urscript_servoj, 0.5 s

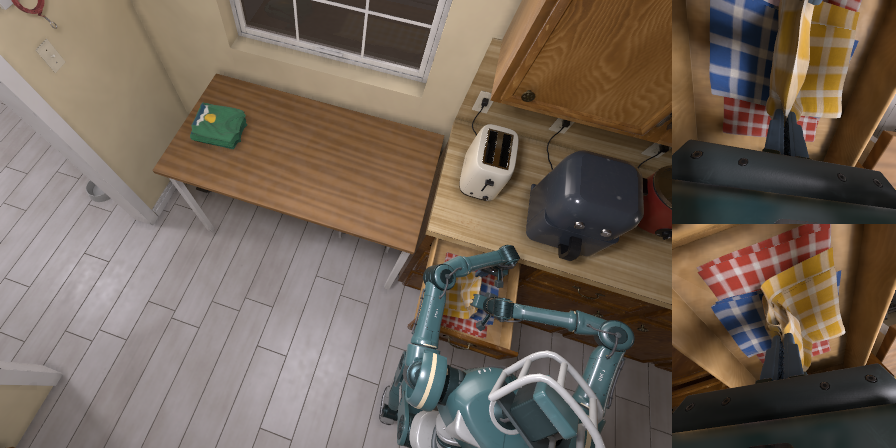R joints 108 11 -110 109 -96 64 -78, 407 38 876, 28 11 -95, 1 99 12, 3. L joints 98 7 -109 64 -75 86 -126, 531 48 862, -9 11 -99, 0 99 11, 4. Torso joints 316. Base. Camera -89 476 2278, 40 13 -91, 35 -94 2
servoj([1.8859, 0.1836, -1.9282, 1.9077, -1.6833, 1.1187, -1.3605]) # right
rq_move(247) # right
servoj([1.7043, 0.1307, -1.8942, 1.1111, -1.3062, 1.4987, -2.2040]) # left
rq_move(247) # left
set_torso([0.316])
set_base([0.000, 0.000, 0.0000])

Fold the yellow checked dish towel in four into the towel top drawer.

servoj([1.8390, 0.2486, -1.9948, 1.9580, -1.7837, 1.0664, -1.3390]) # right
rq_move(242) # right
servoj([1.6422, 0.0423, -1.9091, 1.0083, -1.3263, 1.4768, -2.2092]) # left
rq_move(241) # left
set_base([0.000, 0.000, -0.0001])
